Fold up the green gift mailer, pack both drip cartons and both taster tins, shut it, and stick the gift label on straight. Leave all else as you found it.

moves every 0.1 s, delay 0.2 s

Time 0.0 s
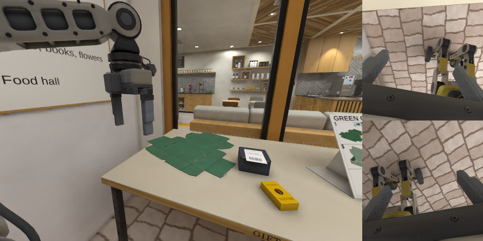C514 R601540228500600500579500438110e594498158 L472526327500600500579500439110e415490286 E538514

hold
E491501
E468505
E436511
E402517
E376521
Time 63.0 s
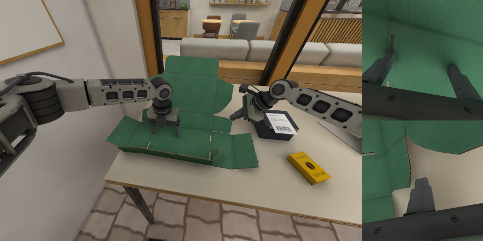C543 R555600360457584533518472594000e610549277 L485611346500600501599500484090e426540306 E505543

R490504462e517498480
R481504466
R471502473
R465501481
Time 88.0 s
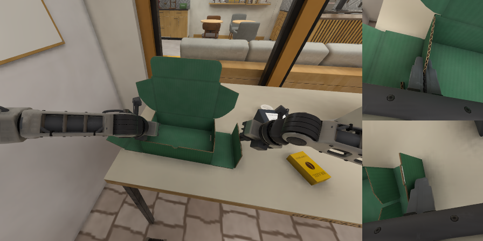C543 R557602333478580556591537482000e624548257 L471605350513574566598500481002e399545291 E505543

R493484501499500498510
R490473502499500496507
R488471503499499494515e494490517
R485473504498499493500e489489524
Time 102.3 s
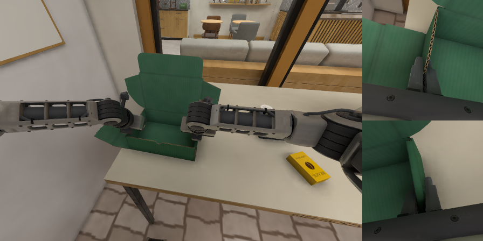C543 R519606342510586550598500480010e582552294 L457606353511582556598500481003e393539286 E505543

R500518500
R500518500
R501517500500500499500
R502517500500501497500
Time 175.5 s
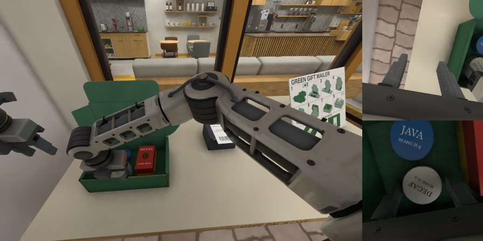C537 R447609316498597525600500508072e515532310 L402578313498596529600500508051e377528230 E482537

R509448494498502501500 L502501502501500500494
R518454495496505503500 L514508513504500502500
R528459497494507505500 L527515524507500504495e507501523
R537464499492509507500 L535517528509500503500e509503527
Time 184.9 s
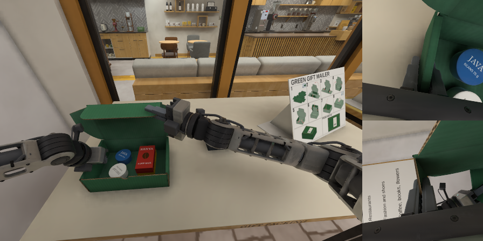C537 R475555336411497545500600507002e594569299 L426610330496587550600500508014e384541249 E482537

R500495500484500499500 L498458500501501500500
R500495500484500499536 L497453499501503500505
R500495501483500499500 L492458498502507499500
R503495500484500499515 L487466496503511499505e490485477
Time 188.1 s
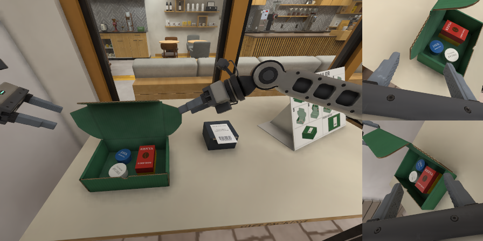C537 R505557336419556516547545576069e612538293 L408561332565568534542505409075e381533243 E482537

R507505505514491491500
R507505505514491491500
R507505505514491491500
R504504504513491491503
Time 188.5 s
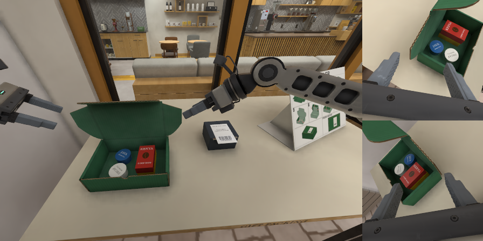C537 R508559338424563518540522589072e612538294 L408561332565568534542505409075e381533243 E482537

R493503502511493493500
R483502501508495495500e488498514
R485501500504497498500
hold
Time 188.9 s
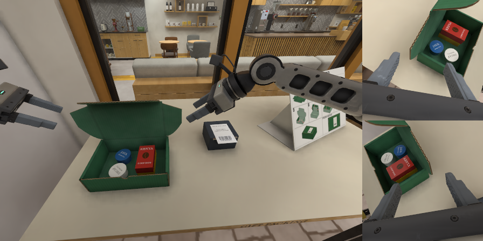C537 R509561340430568522529499596075e610538295 L408561332565568534542505409075e381532243 E482537

R500500500500500500500
hold
R499501500 L501501500
R492508502 L508508504
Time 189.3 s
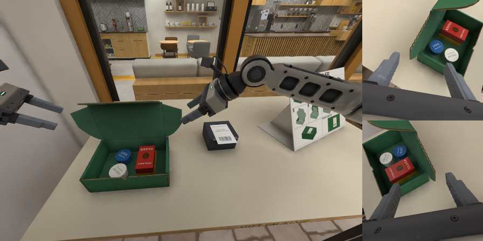C537 R505562340431568522526495596075e608538298 L408561332565568534542505409075e381533243 E482537

R485516505 L515515507499500500500
R482519507499500500500 L518519509
R482518507 L518518509
R482518507499500500500 L518518509499500500500
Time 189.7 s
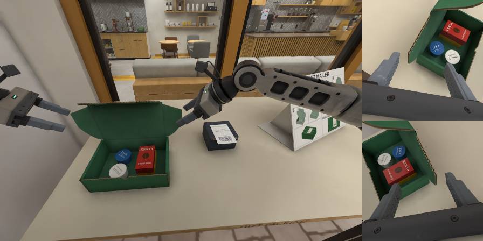C537 R501566341431569522526495596075e605539300 L412566334565569533542505409075e381534244 E482537

R483518507 L517517509
R489511504 L510511506
hold
hold
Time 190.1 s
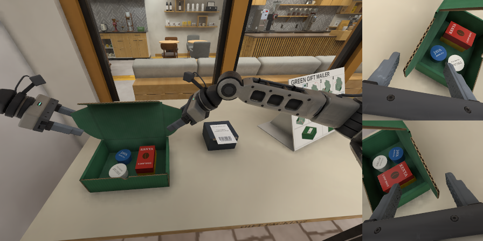C537 R493574344431569521526497596075e599543305 L419573338565569532541503409075e384537248 E482537

R501500500500500500460 L500500500500499500460
R500500500500500500460 L500500500500499500460
R500500500500500500460 L500500500500500500460
R500500500500500500465
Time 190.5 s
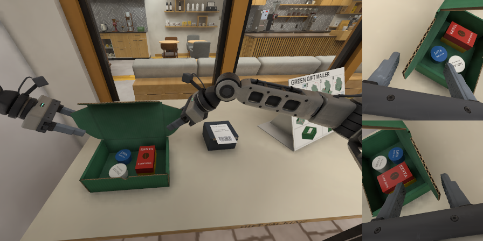C537 R493574344431569521526497596045e598543306 L419573338565569533542504409075e384538248 E482537

hold
L500500499500500500460
L501500499500500500464
L501500500
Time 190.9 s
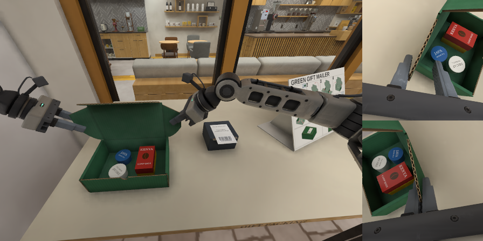C537 R493574344431569521526497596002e598543306 L419573338565569533542504409030e384538248 E482537

hold
hold
R500500500500501500500 L499500500500498500500
R499500498500507500500 L501500499500492500500
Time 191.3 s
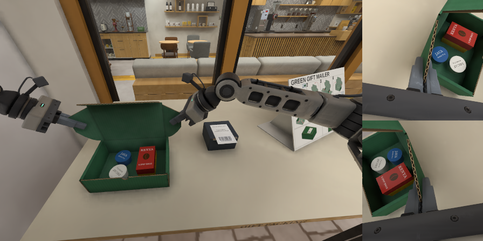C537 R493574344431569521526497596002e598543306 L420573338565569533542504409003e384538248 E482537

R498500496500514500500 L502500497500485499500
R497500495500518501500 L503500496500482499500
R497500495500518501500 L503500496500482499500
R497500495500518501500e492500506 L503500496500482499500e492491481
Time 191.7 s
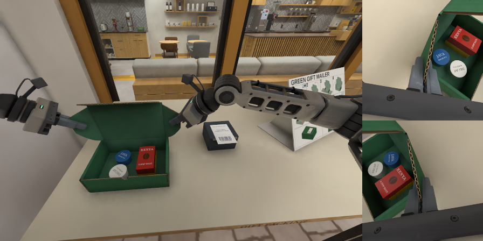C537 R493574343434568531540497592002e598543306 L420573337560568542555504416003e381538244 E482537

R496500495500518501500 L503500496500482499500
R496500496500518501500 L503500496500482499500
R496500497500518501500 L504500497500482498500
R496500497500518502500 L505500497500482498500
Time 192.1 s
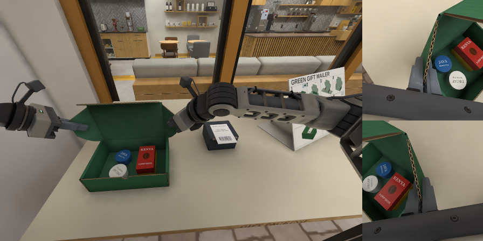C537 R492574341444567549563497577002e595544308 L422573336547567557575503434003e378535235 E482537

R495500497500518502500 L505500497500482498500
R495500497500518501500 L505501497500482498500
R495500498500517501500 L505501498500482498500
R495500498500517501500 L506501498500482498500e501496504
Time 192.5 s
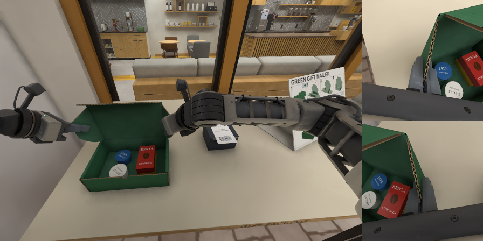C537 R490574340458566562582498557002e586547313 L423573334531566569590503457003e377531231 E482537

R495500498500518502500 L506500499500482499500e502498508
R495500499501518501500 L506500499500483499500e504500512
R494500500501517501500 L505501500501483499500
R494500500501517501500e468501505 L506500500501482499500
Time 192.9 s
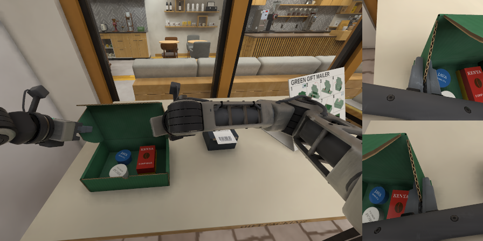C537 R488574339476565572594499533002e572549317 L426573334512565575599502483003e377530233 E482537

R495499499500518501500e468498504 L506500500501482499500
R495500498500518501500e469495503 L506500500500483499500
R495500498500516501500e472491502 L505500500501484499500
R496499499501510500500 L503500500501490499500
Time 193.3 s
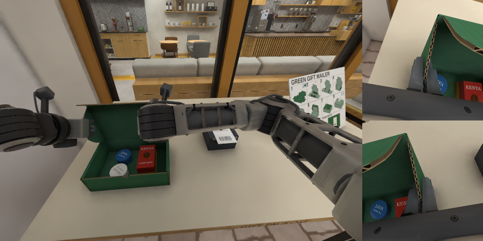C537 R486573339495564576600500506002e558549319 L428573334492564576600500510003e380531241 E482537

L501500500500496500500
hold
hold
R502500500500491499500e514488502 L498500500500508501500
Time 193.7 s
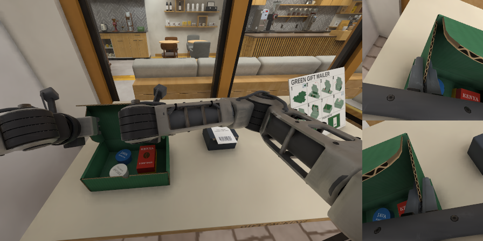C537 R485573339504564577600501494002e550547320 L429573334483564575597499523003e383531246 E482537

R504500499500484499512e529483503 L496500499500516501512
R506497497500481499500 L495497497500519501500
R507495495499481499534 L493495495499519501524
R509491492499481499500 L492491490499519501500
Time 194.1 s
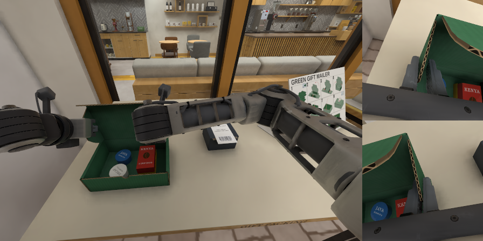C537 R486573338493564576600500509014e556543321 L428573333494564577600500507015e381531242 E482537

R512486487499481499500 L490487485499519500500
R516482483499483500500 L487483481498518500500
R519481483498485501491 L483481480497515499491
R521485488493491503500e541490485 L481484484494509496500
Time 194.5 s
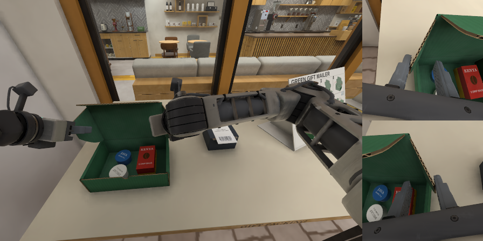C537 R491569334472565571593499537038e572541319 L424569328515565574598500480039e376529229 E482537

R522490494489498506489e537492483 L480489490491502492488e499496489
R522493498486503508500e534495482 L480494494488498490500e500494497
R521495498485505509490 L480495495486496489491
R521496500484506509500 L480496496485495488500
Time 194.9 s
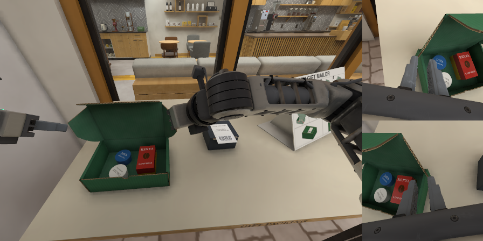C537 R500563329461570560588510546018e589537313 L415562322528570566595490471018e375528219 E482537

R519497502484505509493 L482496499485495489493
R514498506484504508500 L486498504485496489500
R507500512483502508500 L491500510485498489500
R499501520483500509500 L497503519485500489500
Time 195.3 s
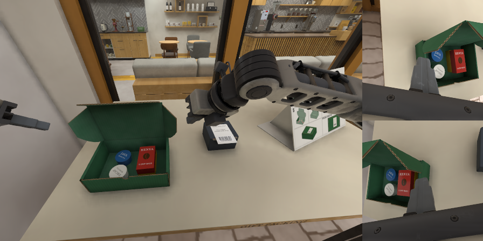C537 R508561330455577545589531534000e601536304 L407561321536577552593469482000e375526221 E482537

R493503525484498509500 L504504526486502490500
R486504526486497508500 L511504528487503491500
R480505523488497506500 L515504527489503492500
R473505516493498504500 L524505521493502495500
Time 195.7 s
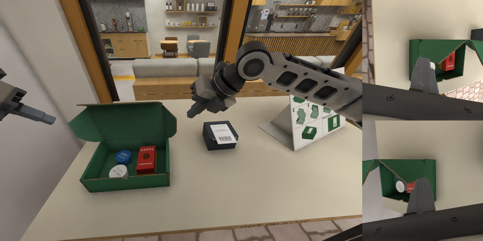C537 R507562338445580525583549525000e603538302 L407562330550580534586451489000e379525237 E482537

R469504510497499502500 L530504515e512496519
R478502504 L520502507e505496507
L507500502500499500500
L500500500
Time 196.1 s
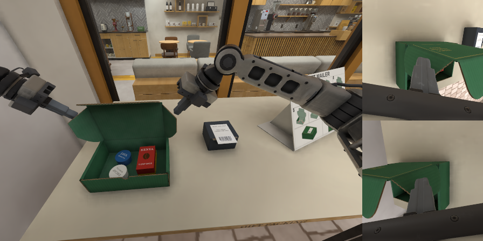C537 R495564344441579515580556522000e593541309 L418563338556579526583445491000e386525252 E482537

R500500500
R499500500 L501500499
R494501496 L506501496
R489501493500499500500 L512501492500499500500
R489501491 L512501490
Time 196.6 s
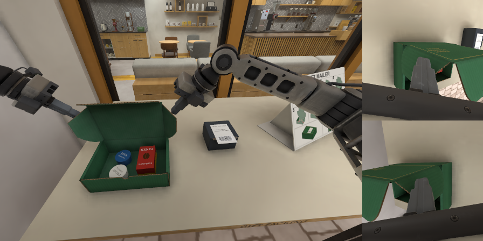C537 R495564345441579516580556522000e592541311 L418563338555579526583444492000e387525252 E482537

R491500491e495495503 L511500491
R491500492e495495503 L510500494
R491501491 L510501494
R495505484 L508505486500500500500
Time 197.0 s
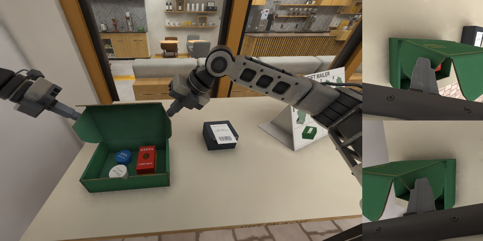C537 R491564341441579516580555522000e589540312 L423564335555579527583445493000e385524248 E482537

R499509477 L506509477
R501514474 L504514474
R501517475 L504517475
R501520477 L503521477e491506479
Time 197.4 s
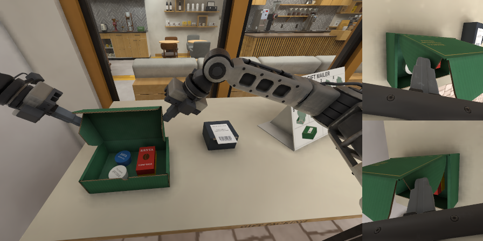C537 R489565335441579516580555523000e590540312 L426565329555579527583445493000e382525243 E482537

R501523478 L503524478e493504482
R501526481 L503526481
R501528484 L503527484
R501528487 L503529487
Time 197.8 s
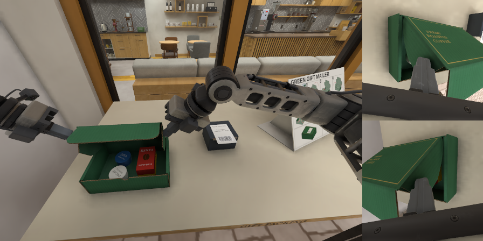C537 R490573325440579516580556523000e593543310 L427573319555579528583445493000e378527235 E482537

R501528488 L502529488
R500529492 L502530491
R500528494 L502529494
R500519497 L501519497
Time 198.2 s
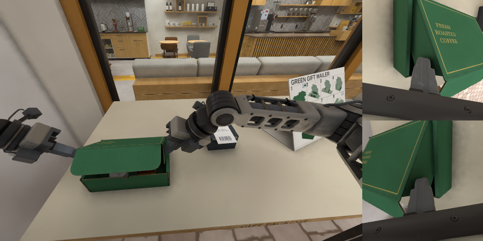C537 R490584319440579516580556523000e595548308 L427583313555579527583445493000e376531230 E482537

R501507499 L499508499
R508500501 L492500499
R516495500499500499500 L484496502
R519482487495500496500 L483486516497499502500
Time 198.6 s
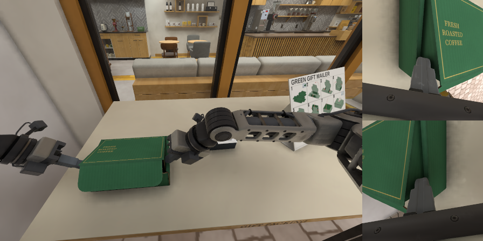C537 R491591317441579516580556523000e595552306 L428591311555579527583445493000e376534229 E482537

R516470472490501493500e505490500 L486477531494499505500e510485533
R509466467488501491500e493479510 L489473539492499507500e517481544
R501469468489501491500e483476517 L490473539492498507500e521482545
R488474475493501492500 L494476538491498507500e526484546
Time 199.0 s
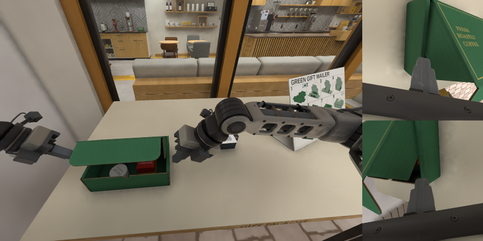C537 R497584311445583510583553518000e599548304 L421586317552582524585447496000e378532234 E482537

R474480481496500493500 L500480537490499509500e534484550
R460486488498500494500 L510485534490499509500e539485548
R452491491500500495500 L519489528491499509500
R448492493501500495500 L530494518494500506500
